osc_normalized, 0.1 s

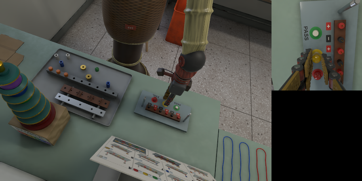R 610 210 54, 0 0 -100, 96 -26 0, 18. Base. Camera 1016 -1 743, -53 8 -84, -6 99 13

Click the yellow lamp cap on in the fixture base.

[-0.002, -0.002, -0.012, 0.000, 0.000, 0.000, 1.00, 0.000, 0.000, 0.000]
